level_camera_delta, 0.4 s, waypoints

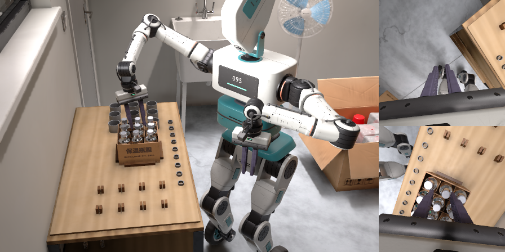R -227 943 1590, 12 99 -4, -92 10 -39, 46. L 217 938 1243, 0 100 0, -92 0 39, 20. Base. Camera 1145, 0 51 86, 100 0 0

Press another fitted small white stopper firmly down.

R490500499503527501500 L499500500500501500500 B500500500
